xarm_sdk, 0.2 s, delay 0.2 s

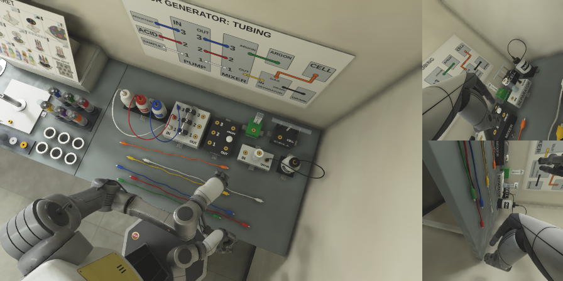R 366 -140 76, 31 -76 -57, 93 38 0, 9, tips 16 33 134, 16 68 135, 7 47 80, -11 43 71. L 485 91 187, 36 26 -90, -93 0 -37, 14, tips 15 -29 134, 16 -72 135, 7 -47 80, -11 -43 71. Base. Camera 401 36 1231, 15 18 -97, 77 -64 0
right.set_servo_cartesian([365.8, -140.0, 75.5, -179.8, 54.9, 112.3])
right.set_gripper_position(72)
right.move_thumb(15.6, 32.6, 134.0)
right.move_index(16.5, 68.1, 134.9)
right.move_middle(6.8, 46.9, 80.3)
right.move_ring(-10.8, 43.3, 71.1)
left.set_servo_cartesian([484.7, 90.6, 186.8, -157.5, 14.0, -84.5])
left.set_gripper_position(113)
left.move_thumb(15.1, -29.3, 134.3)
left.move_index(16.3, -72.1, 135.4)
left.move_middle(6.7, -46.6, 79.8)
left.move_ring(-10.6, -43.3, 71.2)
base.move(0.0, 0.0, 0.0)

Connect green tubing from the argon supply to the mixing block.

right.set_gripper_position(75)
right.move_thumb(15.2, 32.5, 134.0)
right.move_index(15.9, 68.8, 134.9)
right.move_middle(6.7, 46.8, 80.6)
right.move_ring(-10.9, 43.3, 71.2)
left.set_servo_cartesian([359.9, 210.5, 198.8, -165.2, 37.2, -78.8])
left.set_gripper_position(116)
left.move_thumb(14.6, -29.5, 134.2)
left.move_index(15.9, -71.9, 135.3)
left.move_middle(6.6, -46.8, 79.5)
